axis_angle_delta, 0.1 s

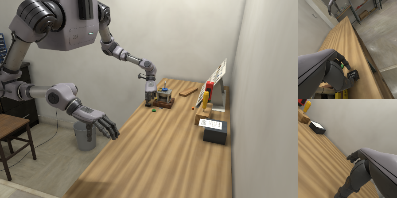R 322 -291 177, 35 -8 -93, 93 13 34, 96, tips 15 -12 123, 26 105 124, 5 106 125, -16 106 122, -40 102 103. L 293 368 35, 6 -2 -100, -27 96 -3, 14, tips 16 -26 123, 22 -67 124, 5 -43 74, -11 -40 65, -27 -37 59. Base. Camera 698 -911 658, -27 87 -41, 95 31 3

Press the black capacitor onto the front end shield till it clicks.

right position: 0.0 0.0 0.0
left position: 0.1 0.0 -1.1; rotation: 0.21 -0.14 0.97 0.4; gripper: 2.6; thumb: 0.0 0.9 0.1; index: 0.1 -0.8 0.1; middle: 0.0 0.0 0.1; ring: 0.0 0.0 0.0; little: 0.0 0.0 0.1
base: 0.0 0.0 0.0
